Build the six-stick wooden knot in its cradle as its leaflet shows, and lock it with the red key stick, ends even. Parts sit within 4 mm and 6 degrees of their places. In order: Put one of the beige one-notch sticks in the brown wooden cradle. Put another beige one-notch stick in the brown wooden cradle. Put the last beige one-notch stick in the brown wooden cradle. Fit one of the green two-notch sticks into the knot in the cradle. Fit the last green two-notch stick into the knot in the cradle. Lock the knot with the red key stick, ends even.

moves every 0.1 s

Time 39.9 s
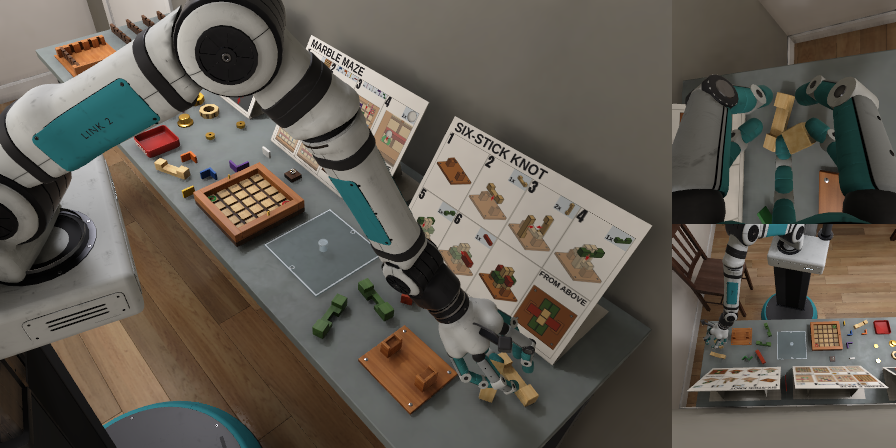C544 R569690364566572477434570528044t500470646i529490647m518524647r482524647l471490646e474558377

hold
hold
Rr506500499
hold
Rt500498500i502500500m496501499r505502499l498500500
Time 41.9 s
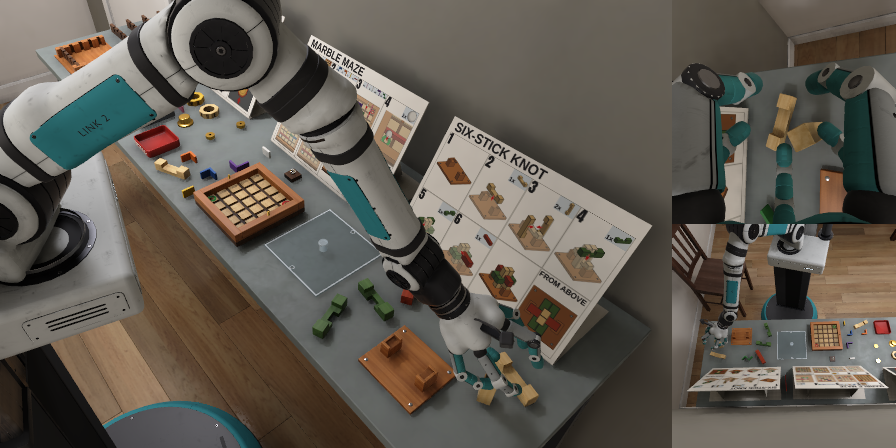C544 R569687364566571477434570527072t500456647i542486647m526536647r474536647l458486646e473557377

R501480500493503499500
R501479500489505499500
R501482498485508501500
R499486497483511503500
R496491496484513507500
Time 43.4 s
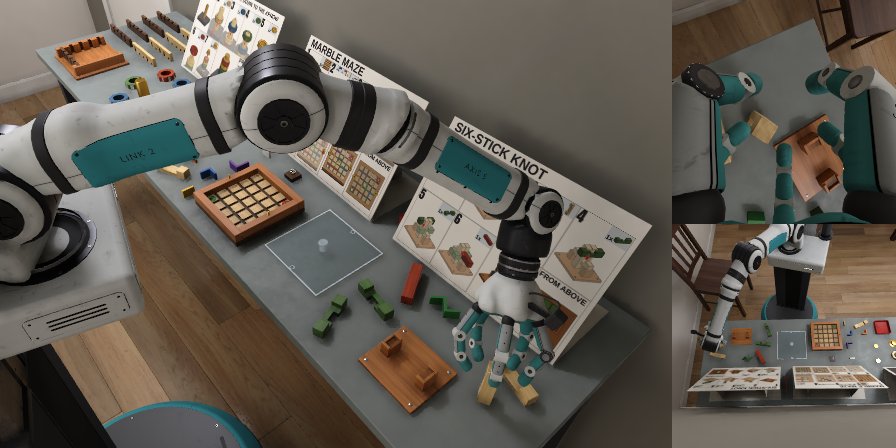C544 R562686362484584448419519556072t500456647i542486647m526536647r474536647l458486646e484581385

R499514500
R499511500
R499507500
R499505499
hold
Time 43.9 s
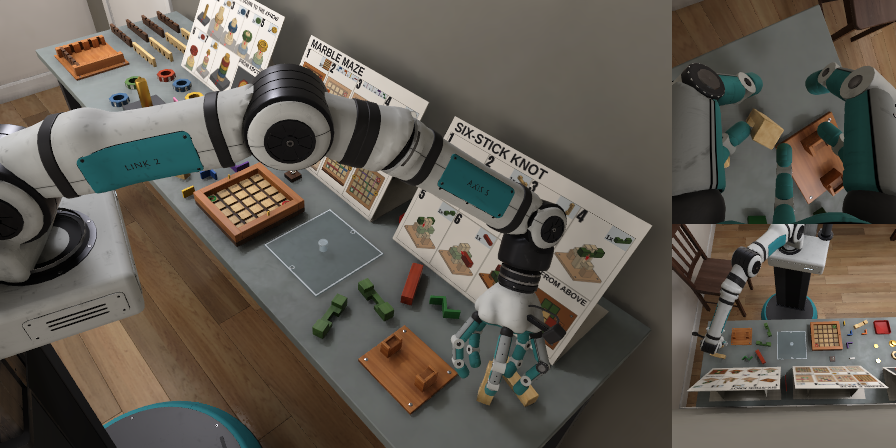C544 R562691362482585450419517557072t500456647i542486647m526536647r474536647l458486646e485587384

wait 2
Rt500501500i498500500m499499500r501498500l501501500
Rt500505500i495502500m497496500r503495500l504502500
Rt500508500i492503500m495493500r505493500l508503500
Rt500510500i490503500m494491500r506491500l510503500
Rt500505500i495501500m496494500r503495500l510503500
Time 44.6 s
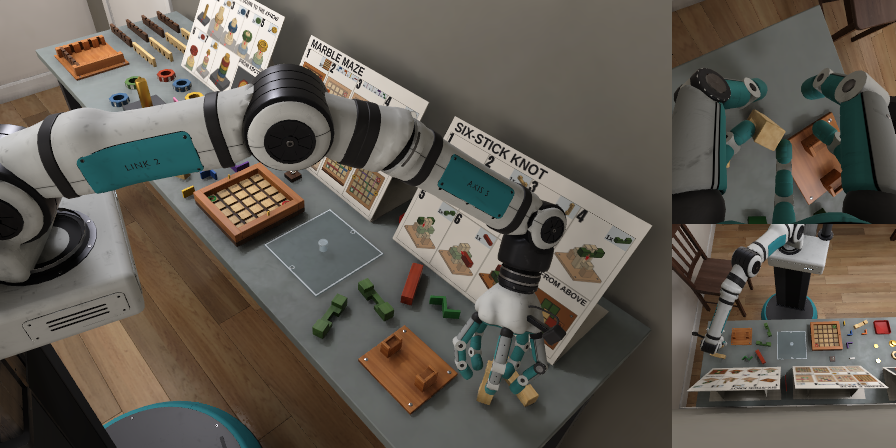C544 R562691362482585450419517557057t500464647i535489647m521530647r479530647l465489647e485587384

Rt500505500i495502500m497496500r503495500l505501500
Rt500501500i498501500r501498500l501500500
Rt500502500i496501499m498498499r502497499l501501499
Rt500502500i496501499m498497499r503497499l503501499
Rt500502499
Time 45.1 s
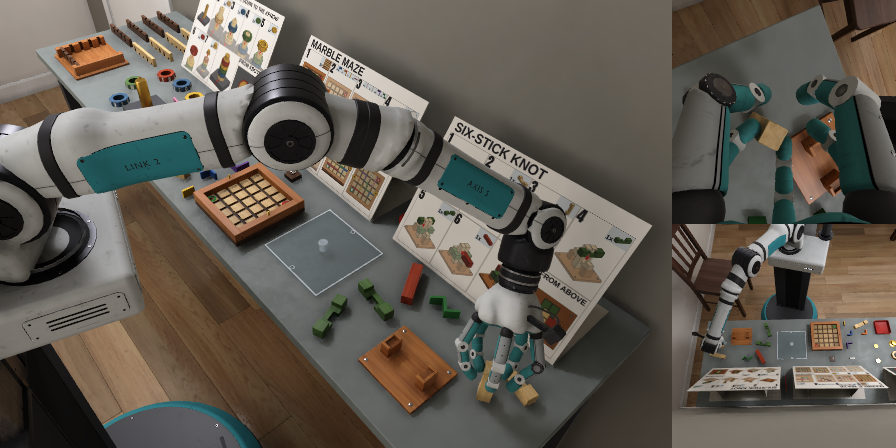C544 R562691362482585450419517557046t500468647i529490646m518525646r482525647l470490646e485587384

Rt500502499r502497499
hold
hold
hold
R498499498
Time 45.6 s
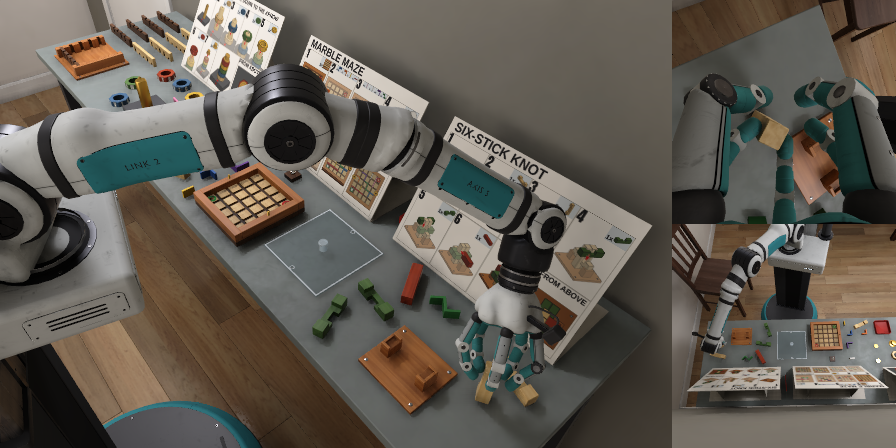C544 R562691362482585450419517557043t500470646i528491646m517524646r484524646l471489646e485587384

R497499495
R496500491
R494501488
R493502485
R492502483
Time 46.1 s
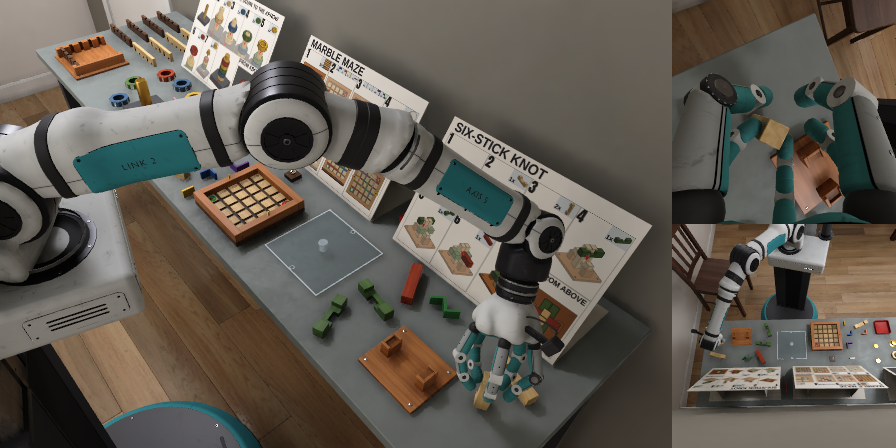C544 R560692357482585450419517557043t500470646i528491646m517524646r484524646l471489646e485585382

R491505481
R491508480
R490511480
R491512481
R492514483
